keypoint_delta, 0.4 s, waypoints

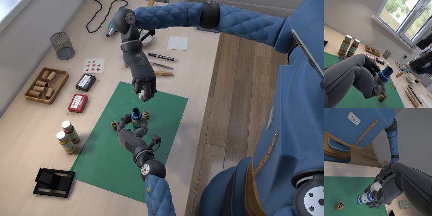R -64 657 534, -11 98 -19, 50 -11 -86, 21, tips 18 27 123, 25 65 124, 6 64 124, -14 43 57. L -96 756 494, 19 32 93, 98 0 -20, 30, tips 17 -22 123, 25 -67 125, 6 -68 124, -14 -43 56. Camera 863, -1 81 58, 100 1 0

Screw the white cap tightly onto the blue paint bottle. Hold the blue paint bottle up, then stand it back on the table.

R479514498507496475504501510t501510498i500495499m500495498r500500500 L503499508491500500520501496t501490498i500505499m500505498r500500500
